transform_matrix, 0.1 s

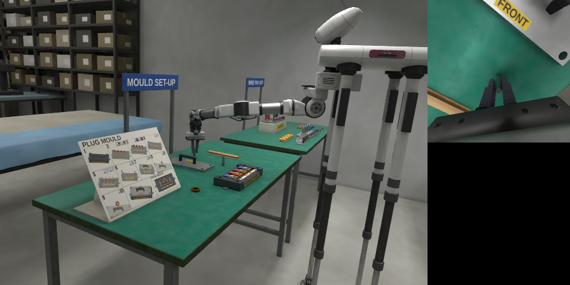R 903 -74 45, -1 0 -100, 81 59 -1, 15. Base. Camera 268 1665 523, 28 -94 -22, -95 -29 6
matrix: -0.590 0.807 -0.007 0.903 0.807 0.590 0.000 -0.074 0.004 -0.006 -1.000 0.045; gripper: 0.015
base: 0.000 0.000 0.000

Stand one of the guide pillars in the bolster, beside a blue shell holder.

matrix: -0.590 0.807 -0.007 0.903 0.807 0.590 0.000 -0.074 0.004 -0.005 -1.000 0.055; gripper: 0.000
